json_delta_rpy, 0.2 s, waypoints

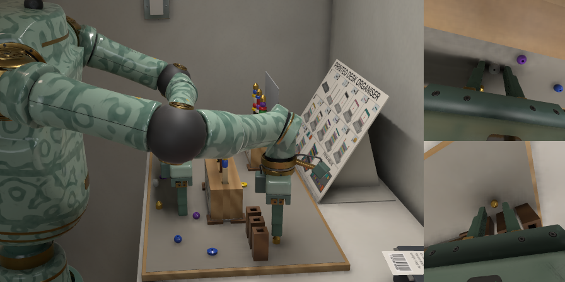R 554 -174 857, 0 0 -100, -17 -98 0, 31. L 366 -10 829, 1 0 -100, 0 -100 0, 36. Camera 348 -1192 1412, 7 94 -34, 100 -8 -1

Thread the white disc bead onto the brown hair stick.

{"right": {"position": {"x": 0.0, "y": 0.1, "z": 0.0}, "rotation": {"roll": 0.0, "pitch": -0.1, "yaw": -0.1}}, "left": {"position": {"x": -0.1, "y": 0.1, "z": 0.1}, "grip": 0.00}}
